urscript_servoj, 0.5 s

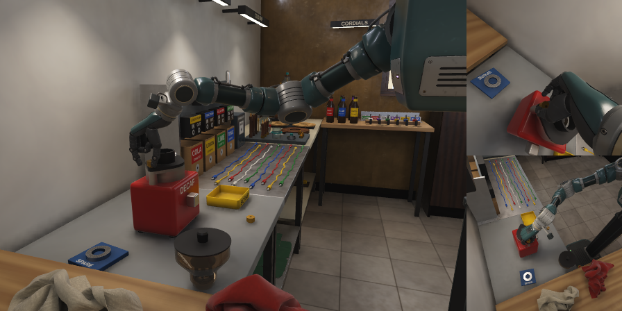R joints 55 21 -55 79 28 -74 44, 683 -53 936, 1 0 -100, 100 1 1, 15, tips 15 26 125, 15 68 126, 6 43 74, -10 41 66, -22 39 59. Torso joints 754. Base. Camera 184 679 1167, 32 -92 -25, -95 -33 -1
servoj([0.9673, 0.3729, -0.9529, 1.3724, 0.4902, -1.2852, 0.7714])
rq_move(215)
set_thumb([0.015, 0.026, 0.125])
set_index([0.015, 0.068, 0.126])
set_middle([0.006, 0.043, 0.074])
set_ring([-0.010, 0.041, 0.066])
set_little([-0.022, 0.039, 0.059])
set_torso([0.754])
set_base([0.000, 0.000, 0.0000])

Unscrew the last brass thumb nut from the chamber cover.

servoj([0.9449, 0.4133, -0.9376, 1.4158, 0.4961, -1.2864, 0.7648])
rq_move(218)
set_thumb([0.015, 0.026, 0.124])
set_index([0.015, 0.067, 0.126])
set_little([-0.021, 0.039, 0.059])
set_base([0.000, 0.000, -0.0011])
